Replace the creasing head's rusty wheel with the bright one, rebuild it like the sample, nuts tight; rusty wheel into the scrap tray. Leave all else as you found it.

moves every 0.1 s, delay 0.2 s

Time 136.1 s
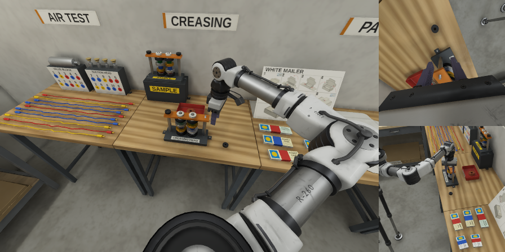C545 R534616371499600500456500410042e580564292 E508545

R524552493500499500500e510525486
R521545494500499500500
R516534495
R509520497
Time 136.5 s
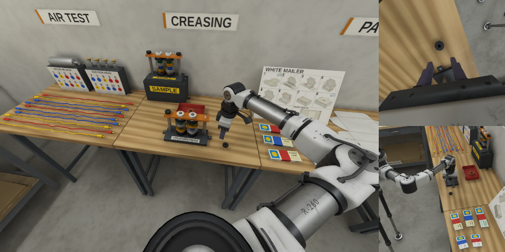C545 R545637368499600500457500410042e584574286 E508545

hold
R501502500
hold
hold
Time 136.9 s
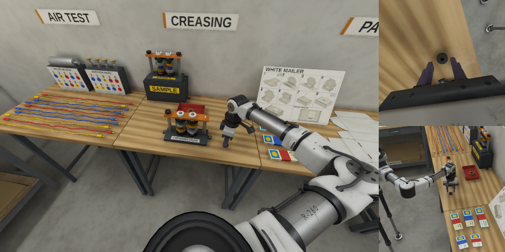C545 R548645367499600500458500409042e585577284 E508545

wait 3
R500507499500499499500
R500515498
R500520498
R500518500
R500511500
